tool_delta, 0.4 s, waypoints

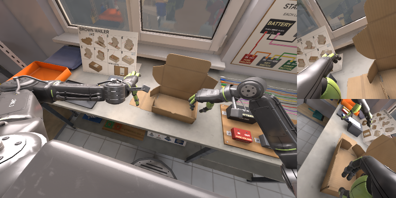R 238 475 281, 0 100 -1, -86 1 51, 24, tips 15 29 124, 24 67 125, 6 68 125, -10 40 66, -21 39 60. L -50 457 385, 25 94 22, 0 23 -97, 96, tips 15 36 106, 21 -130 107, 4 -130 108, -13 -131 105, -31 -125 84. Base. Head 16 54. Camera 595, 0 81 58, 100 0 0

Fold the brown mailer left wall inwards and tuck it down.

R513517498501500550501t500497501i500500500m500500501r500500500l500500500 L500500500t500500500i500500500m500500500r500500500l500499499 B500500500
